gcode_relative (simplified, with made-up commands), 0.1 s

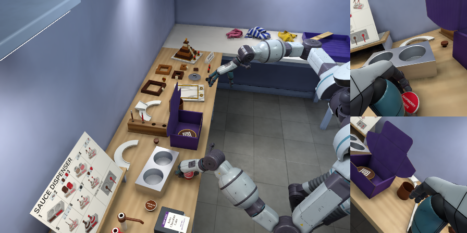R 669 -467 220, 10 2 -99, 97 23 10, 119, tips 21 -14 152, 30 129 153, 6 129 155. L 791 136 28, 4 -25 -97, -99 -16 0, 49, tips 21 -21 154, 30 -91 154, 6 -90 154. Base. Camera 684 1038 1234, 15 -74 -66, -98 -19 -1

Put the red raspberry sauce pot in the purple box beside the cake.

T2 G91 G1 X-0.1 Y0.0 Z6.3 A0.0 B0.0 C0.0 S34.5
